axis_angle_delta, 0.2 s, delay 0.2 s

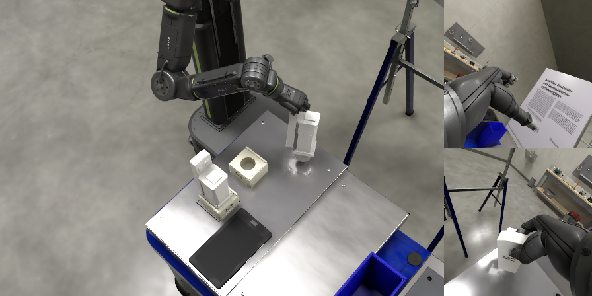R 443 -193 957, -7 19 -98, 92 40 1, 18, tips 12 24 104, 19 53 104, 7 56 106, -8 36 47, -18 35 43. L 550 51 1272, -7 -99 10, -92 3 -38, 81, tips 13 10 103, 18 -89 104, 3 -89 105, -11 -90 102, -24 -88 86. Camera 1028 -901 2224, -43 31 -85, 71 69 -11

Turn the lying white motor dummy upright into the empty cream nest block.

right position: 1.2 -3.9 4.4; rotation: 0.70 0.18 -0.69 19.4; gripper: 0.4; thumb: 0.5 3.8 -2.1; index: -0.2 -1.7 -0.7; middle: -0.3 -2.3 -1.2; ring: 0.0 0.0 0.0; little: 0.0 0.0 0.0
left position: 0.0 0.0 0.0; rotation: -0.43 -0.88 -0.22 0.1
